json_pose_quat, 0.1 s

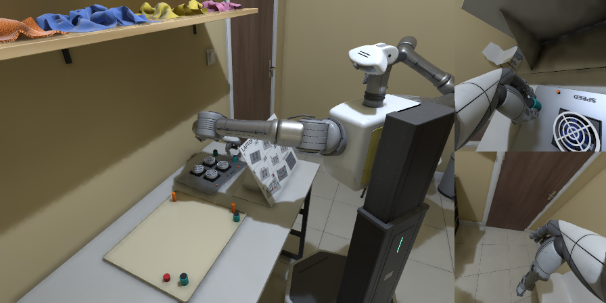R 426 -522 362, 0 0 -100, 100 0 0, 104, tips 9 -10 133, 25 112 135, 7 113 135, -11 113 131. L 624 252 42, 0 0 -100, 25 97 0, 19, tips 16 -33 134, 26 -69 135, 7 -68 135, -11 -46 60. Base. Camera -539 856 819, 78 -38 -49, -46 -89 -5
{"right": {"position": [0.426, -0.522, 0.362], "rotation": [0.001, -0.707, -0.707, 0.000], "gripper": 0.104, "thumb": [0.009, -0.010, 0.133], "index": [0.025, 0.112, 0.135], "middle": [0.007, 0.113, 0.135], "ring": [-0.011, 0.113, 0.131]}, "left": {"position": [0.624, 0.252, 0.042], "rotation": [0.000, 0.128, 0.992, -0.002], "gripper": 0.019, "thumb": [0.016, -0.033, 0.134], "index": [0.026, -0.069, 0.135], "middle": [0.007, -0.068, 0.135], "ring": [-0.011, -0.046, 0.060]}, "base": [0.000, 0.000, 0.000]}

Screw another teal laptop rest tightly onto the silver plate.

{"right": {"position": [0.427, -0.523, 0.361], "rotation": [0.002, -0.707, -0.707, 0.001]}, "left": {"position": [0.625, 0.252, 0.040], "rotation": [0.000, 0.332, 0.943, 0.002], "gripper": 0.004, "thumb": [0.013, -0.047, 0.130], "index": [0.024, -0.059, 0.132], "middle": [0.006, -0.063, 0.133], "ring": [-0.011, -0.046, 0.061]}}
